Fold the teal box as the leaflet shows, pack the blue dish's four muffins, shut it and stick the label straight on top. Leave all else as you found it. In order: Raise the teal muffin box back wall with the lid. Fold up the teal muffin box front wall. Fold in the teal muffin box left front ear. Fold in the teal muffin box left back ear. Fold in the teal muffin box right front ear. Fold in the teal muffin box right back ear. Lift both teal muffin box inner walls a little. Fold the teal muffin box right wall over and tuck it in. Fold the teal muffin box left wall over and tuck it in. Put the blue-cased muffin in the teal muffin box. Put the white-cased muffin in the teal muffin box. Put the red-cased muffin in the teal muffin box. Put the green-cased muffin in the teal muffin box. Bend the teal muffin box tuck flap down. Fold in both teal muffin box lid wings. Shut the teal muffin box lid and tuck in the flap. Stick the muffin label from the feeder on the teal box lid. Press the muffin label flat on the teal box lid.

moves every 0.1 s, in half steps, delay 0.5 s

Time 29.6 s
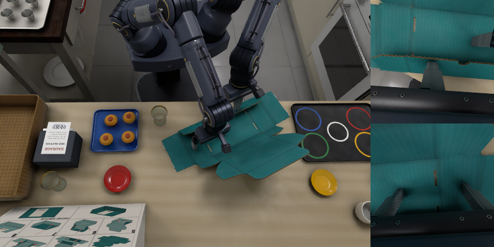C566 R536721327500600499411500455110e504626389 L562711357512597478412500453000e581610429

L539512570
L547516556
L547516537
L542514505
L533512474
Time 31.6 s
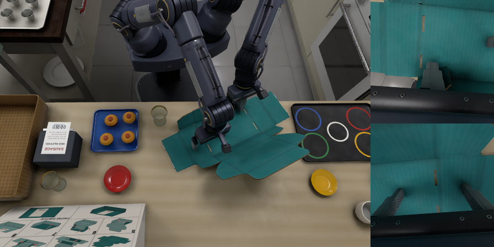C566 R536721327500600499411500455110e503626389 L566716360512597477411500455000e583611429

L551484449498500508500
L571484463496500514500
L581484485494502517500
L591486505491502519500
L591490514492500521500
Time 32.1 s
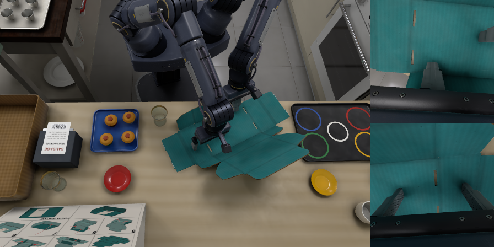C566 R536721327500600499411500455110e504626389 L563716358512597477411500455000e581610428

L591494509493500520500
L589496497493500520500e566536529
L586498480493502520500
L574500464494502517500
L559500447495500512500
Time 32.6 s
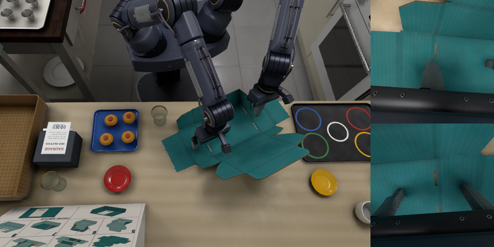C566 R536721327500600499411500455110e503626389 L581713352500596473411487456000e593614433

L541502436
L523506433498500504500
L510510438498500504500
L492510454497500506500
L477510469497500506500
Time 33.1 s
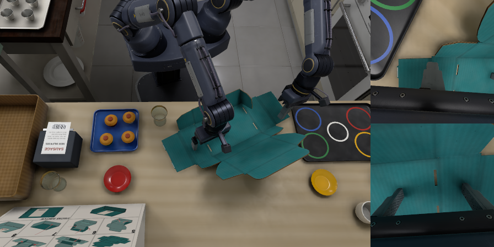C566 R536721327500600499411500455110e503626389 L605712348481593467415468458000e609623439

L466504490497500506500
L462498506497500506500
L462488527497500506500
L464480537497500502500
L456480544497498499500
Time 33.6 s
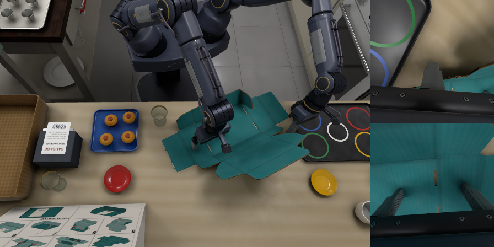C566 R536721327500600499411500455110e503626389 L609714333476591466417463458000e612635427

L451484543495498496500
L445490537495496491500
L442500532495496487500
L439510522497496483500
L440520512502498480500
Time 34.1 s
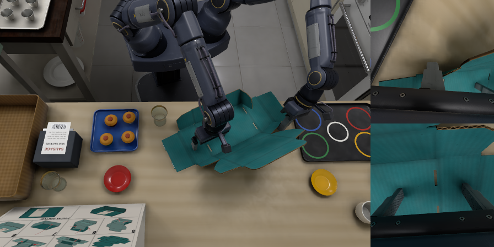C566 R536721327500600499411500455110e503626389 L600712338473589463419458459000e612631431

L441522495506498478500
L448522479509500476500e444492445
L457518467510500478500
L468514458510500478500
L483510459509500483500
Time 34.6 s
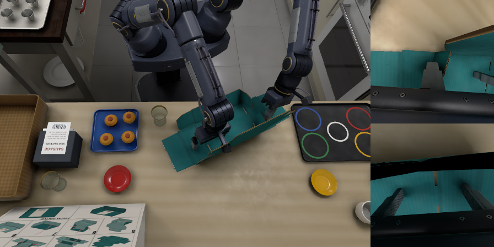C566 R536721327500600499411500455110e503626389 L587712345483590459416465458000e604620437

L490508464506500490500
L500504479503500494500
L498502489
hold
hold
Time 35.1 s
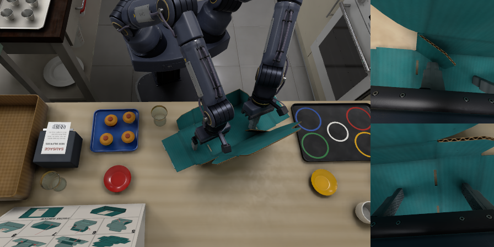C566 R536721327500600499411500455110e504626389 L576717339502594466412486456000e589618424

hold
R495498503 L486480524508500502500
R492478507500498500460 L476460546515500503500
R482452513496498498460 L478438562523500503500
R474434520494498497460 L493430567525502504500
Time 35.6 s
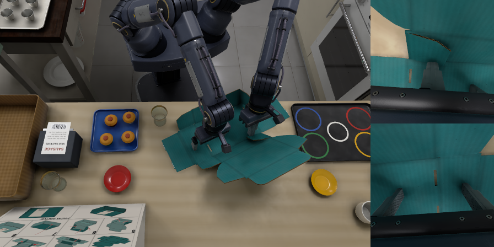C566 R536721327500600499411500455110e503625389 L575718334505595468411490455000e586620418

R469430525492500495500e468446544 L520436565528502504500
R466434529491500496460 L547454560528500504540
R460446538491500496460 L567482555524500505540
R453458546491500496460 L579508551518500503540
R449472555492502495460 L576536543510500501540
